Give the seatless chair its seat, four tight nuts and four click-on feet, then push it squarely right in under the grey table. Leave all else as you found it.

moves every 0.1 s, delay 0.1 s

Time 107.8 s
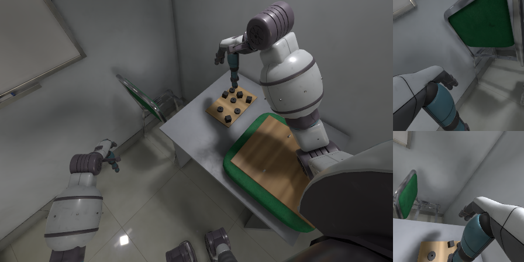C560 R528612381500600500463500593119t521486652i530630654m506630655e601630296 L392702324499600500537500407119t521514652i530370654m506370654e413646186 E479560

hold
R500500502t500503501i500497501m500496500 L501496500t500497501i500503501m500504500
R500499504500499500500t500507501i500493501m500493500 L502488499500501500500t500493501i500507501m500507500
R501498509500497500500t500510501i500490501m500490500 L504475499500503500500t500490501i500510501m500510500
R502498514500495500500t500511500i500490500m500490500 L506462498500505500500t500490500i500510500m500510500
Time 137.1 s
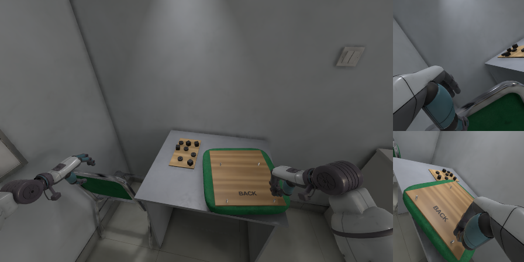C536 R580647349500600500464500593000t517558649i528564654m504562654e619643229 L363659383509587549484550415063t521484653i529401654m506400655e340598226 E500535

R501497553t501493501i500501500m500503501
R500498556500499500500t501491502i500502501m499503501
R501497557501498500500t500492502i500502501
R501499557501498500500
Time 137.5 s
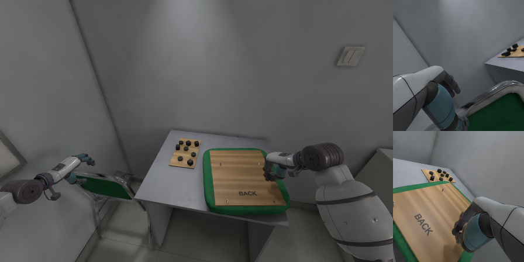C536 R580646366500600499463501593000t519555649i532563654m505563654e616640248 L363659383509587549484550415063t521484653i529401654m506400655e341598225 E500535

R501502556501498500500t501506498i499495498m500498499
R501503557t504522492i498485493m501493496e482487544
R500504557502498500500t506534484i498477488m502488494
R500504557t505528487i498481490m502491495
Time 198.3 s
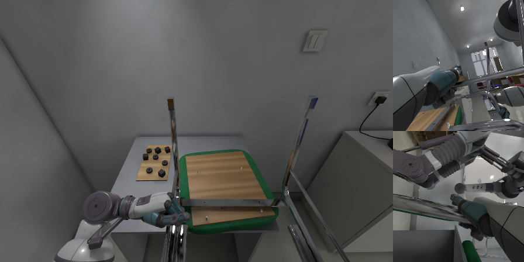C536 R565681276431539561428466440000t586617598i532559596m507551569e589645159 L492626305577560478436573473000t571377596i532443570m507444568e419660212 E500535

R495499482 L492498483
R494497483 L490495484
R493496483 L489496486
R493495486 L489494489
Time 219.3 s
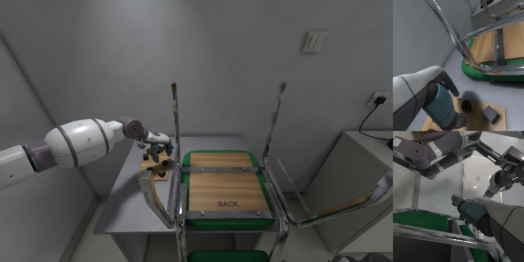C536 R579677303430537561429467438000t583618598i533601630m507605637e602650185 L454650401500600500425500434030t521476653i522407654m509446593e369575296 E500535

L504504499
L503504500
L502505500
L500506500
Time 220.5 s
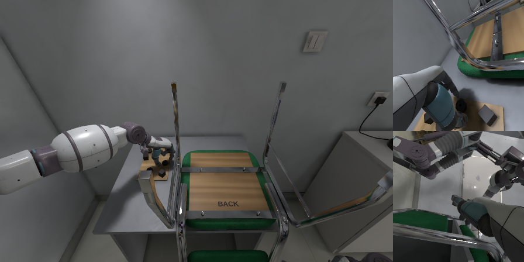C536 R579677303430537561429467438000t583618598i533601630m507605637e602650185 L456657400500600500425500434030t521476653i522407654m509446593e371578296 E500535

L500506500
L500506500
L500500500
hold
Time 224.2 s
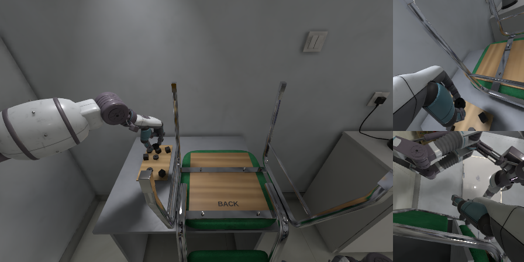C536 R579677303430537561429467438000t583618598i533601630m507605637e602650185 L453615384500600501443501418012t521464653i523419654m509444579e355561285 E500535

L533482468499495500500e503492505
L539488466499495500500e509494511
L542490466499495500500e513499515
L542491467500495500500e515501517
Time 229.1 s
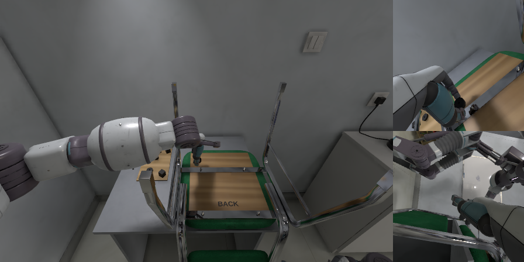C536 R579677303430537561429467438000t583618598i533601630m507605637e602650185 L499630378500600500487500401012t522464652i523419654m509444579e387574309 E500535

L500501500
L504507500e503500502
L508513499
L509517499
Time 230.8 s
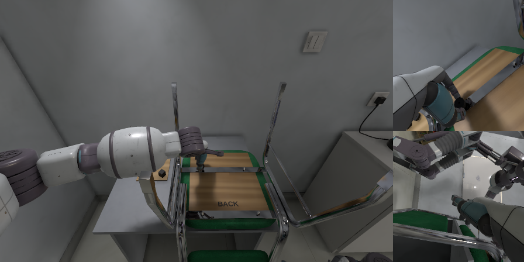C536 R579677303430537561429467438000t583618598i533601630m507605637e602650185 L502639377500600500487500401012t522464652i523419654m509444579e391579310 E500535

L500505500
L500504500
hold
hold
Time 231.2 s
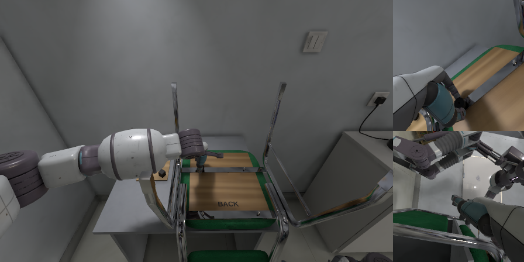C536 R579677303430537561429467438000t583618598i533601630m507605637e602650185 L502641377500600500487500401012t522464652i523419654m509444579e391580309 E500535

Lt501488497i502512497m500500501
Lt500501500i500499500m500500502
Lt500505500i500495500m500500503
Lm500500503
Lm500500503
Lm500500503
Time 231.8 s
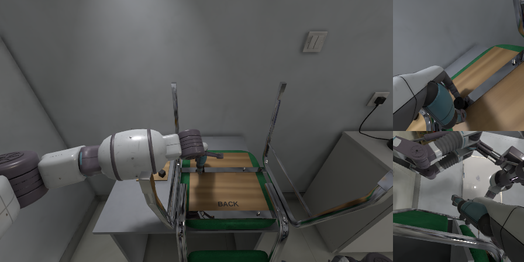C536 R579677303430537561429467438000t583618598i533601630m507605637e602650185 L502642377500600500487500401018t522468652i523414654m509444582e391580309 E500535

hold
Lt500496499i500504499m500500502
Lt501489498i501511498
Lt502482497i502517497
Lt498483496i503518496m500500501
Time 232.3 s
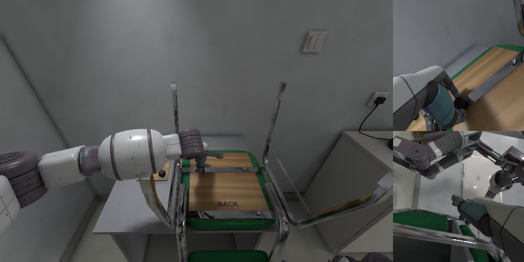C536 R579677303430537561429467438000t583618598i533601630m507605637e602650185 L502642377500600500487500401014t522465652i523417653m509445585e391580309 E500535

hold
Lt497484496i504517495m500500501
Lt498483496i505517495
Lt497482496i505518495m500500501
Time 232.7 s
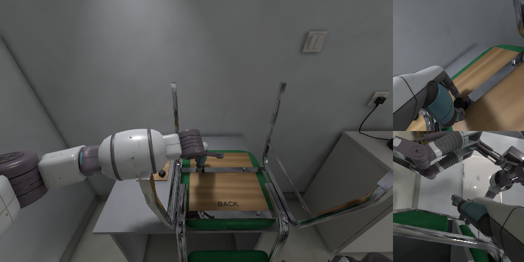C536 R579677303430537561429467438000t583618598i533601630m507605637e602650185 L502641377500600500487500401011t519463652i525419654m509445586e391580309 E500535

Lt498481496i505518495
Lt499480497i503519495
Lt501480497i502519495
Lt503481497i499519495
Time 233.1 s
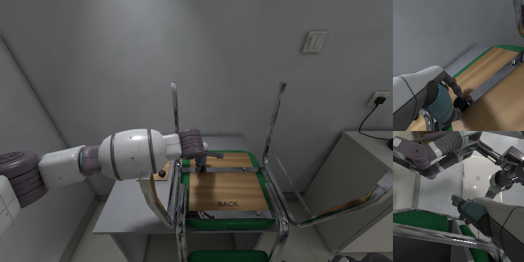C536 R579677303430537561429467438000t583618598i533601630m507605637e602650185 L502641377500600500487500401006t510459652i534422654m509445587e391580309 E500535

Lt497497500i504504500
Lt496500500i504500500
Lt495502500i504498499
Lt499504500i501496500
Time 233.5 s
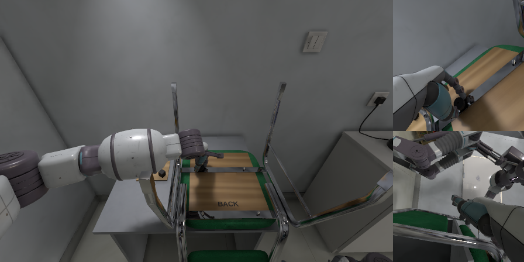C536 R579677303430537561429467438000t583618598i533601630m507605637e602650185 L502641377500600500487500401001t504457652i541426655m509445587e391580309 E500535

Lt506508500i494493500
Lt514510500i487491500
Lt517508500i483493500
Lt513503500i488498500
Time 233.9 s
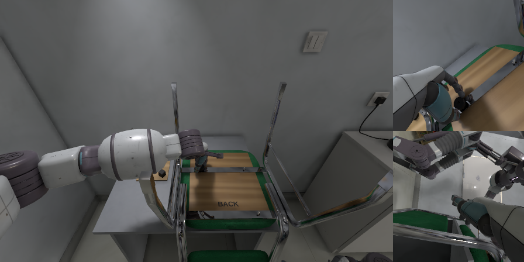C536 R579677303430537561429467438000t583618598i533601630m507605637e602650185 L502642377500600500487500401012t509464653i535418654m509445587e391580309 E500535

Lt507494499i494507499
Lt504485497i500515497
Lt503482496i502518496
Lt498484496
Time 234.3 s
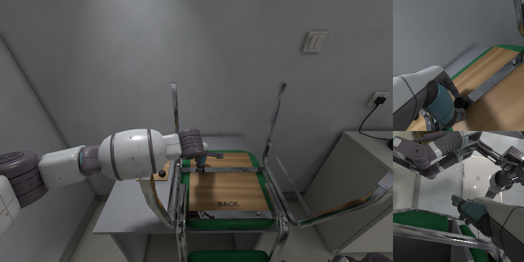C536 R579677303430537561429467438000t583618598i533601630m507605637e602650185 L502642377500600500487500401012t521464652i523418654m509445587e391580309 E500535

Li504517495
Lt497484496i505517495
Lt497482496i506518495
Lt497481496i505518495
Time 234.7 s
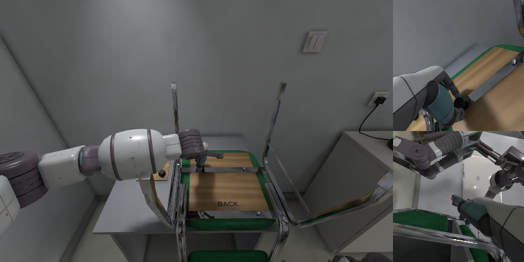C536 R579677303430537561429467438000t583618598i533601630m507605637e602650185 L502642377500600500487500401011t518463652i526419654m509445587e391580309 E500535

Lt498480496i503519494
Lt500480496i502520494
Lt502480497
Lt504481497i498519495
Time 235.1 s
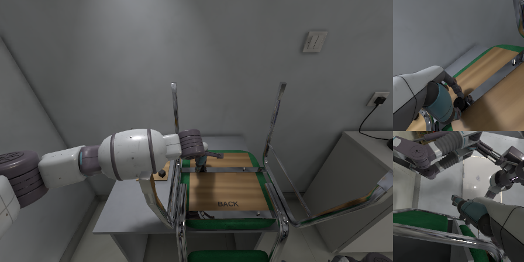C536 R579677303430537561429467438000t583618598i533601630m507605637e602650185 L502642377500600500487500401005t509459652i535422654m509445587e391580309 E500535

Lt497498500i503502500
Lt495501500i504500500
Lt497502500i503498499
Lt503506500i498495500
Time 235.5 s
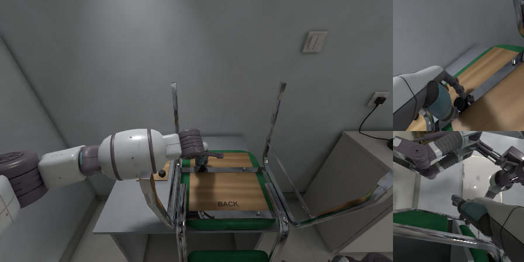C536 R579677303430537561429467438000t583618598i533601630m507605637e602650185 L502641377500600500487500401002t503457652i541425655m509445587e391580309 E500535

Lt511509500i490491500
Lt517509500i484491500
Lt515505500i485495500
Lt509498499i491503499
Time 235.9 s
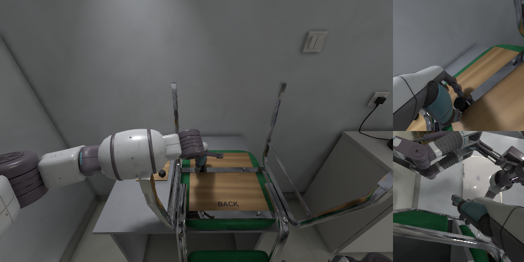C536 R579677303430537561429467438000t583618598i533601630m507605637e602650185 L502642377500600500487500401014t513465653i532416654m509445587e391580309 E500535

Lt505489498i498512498
Lt503483496i502518496
Lt499483496i503518496
Lt498484496
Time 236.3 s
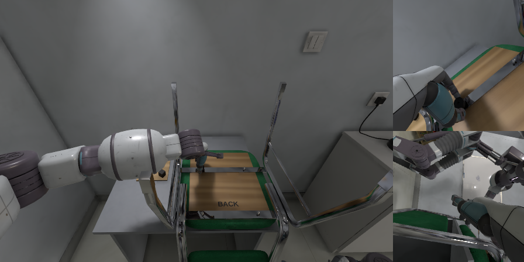C536 R579677303430537561429467438000t583618598i533601630m507605637e602650185 L502642377500600500487500401012t522464652i524418654m509445587e391580309 E500535

Lt497483496i503518495
Lt497482496i505518495
Lt497481496i506519495
Lt497480496i505520495
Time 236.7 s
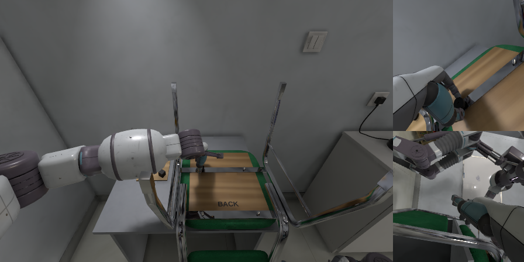C536 R579677303430537561429467438000t583618598i533601630m507605637e602650185 L502641377500600500487500401011t518463653i526418655m509445587e391580309 E500535

Lt499479496i503520494
Lt501479496i501520494
Lt504479496i499520494
Lt497497500i502504499
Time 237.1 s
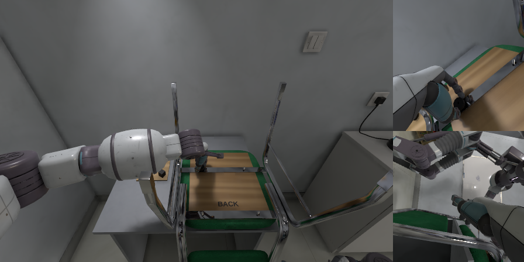C536 R579677303430537561429467438000t583618598i533601630m507605637e602650185 L502641377500600500487500401003t507458652i537423655m509445587e391580309 E500535

Lt497501501i503500500
Lt497503501i503498500
Lt501505500i500496500
Lt508508500i493492500
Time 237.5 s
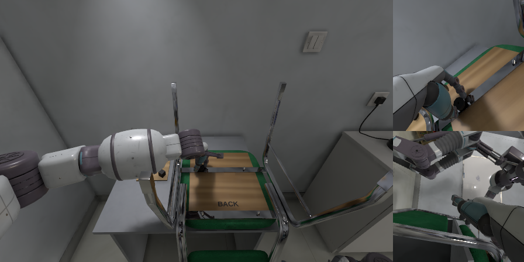C536 R579677303430537561429467438000t583618598i533601630m507605637e602650185 L502642377500600500487500401002t502457653i542425654m509445587e391580309 E500535

Lt515510500i486491500
Lt517508500i484493500
Lt512502499i489499499
Lt506492498i495508498
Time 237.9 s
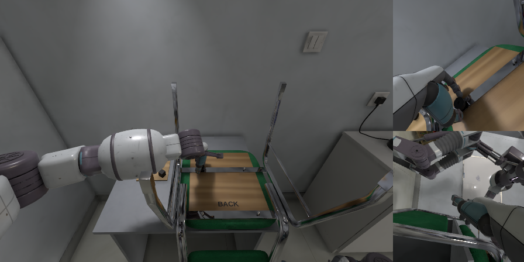C536 R579677303430537561429467438000t583618598i533601630m507605637e602650185 L502642377500600500487500401016t516466653i529415654m509445587e391580309 E500535

Lt503484497i500516497
Lt502483496i502517496
Lt498484496i503517496
Lt497484496i504517496
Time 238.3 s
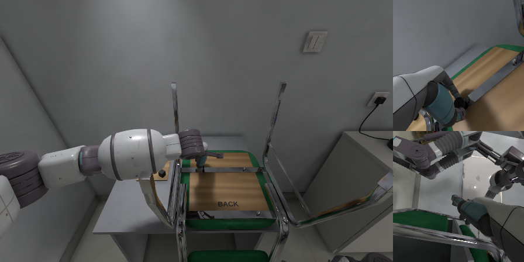C536 R579677303430537561429467438000t583618598i533601630m507605637e602650185 L502642377500600500487500401011t522463652i523419654m509445587e391580309 E500535

Lt497483496i505517496
Lt497482496i505518495
Lt498481496i504518495
Lt499480496i503519494
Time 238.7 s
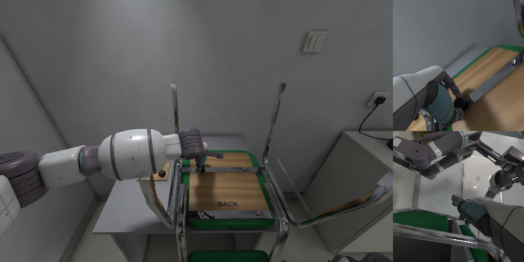C536 R579677303430537561429467438000t583618598i533601630m507605637e602650185 L502641377500600500487500401009t515462652i529420655m509445587e391580309 E500535

Lt501480497i502519495
Lt502480497i500519495
Li498518495
Lt496499500i503501500
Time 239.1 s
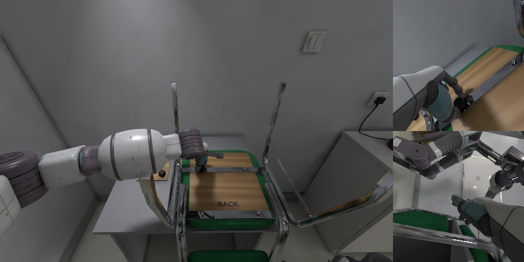C536 R579677303430537561429467438000t583618598i533601630m507605637e602650185 L502641377500600500487500401002t507457652i538425655m509445587e391580309 E500535

Lt495502500i504498500
Lt498504500i503496500
Lt504507500i496493500
Lt513510500i489491500
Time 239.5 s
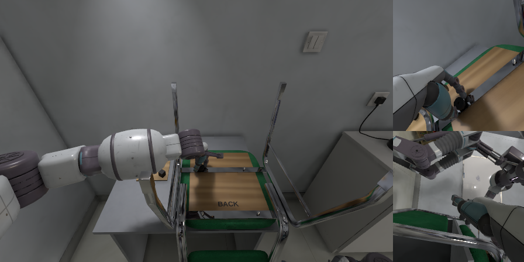C536 R579677303430537561429467438000t583618598i533601630m507605637e602650185 L502642377500600500487500401003t502457652i542424655m509445587e391580309 E500535

Lt517509500i484492500
Lt514505499i486497499
Lt508496499i493505499
Lt504487497i499514497
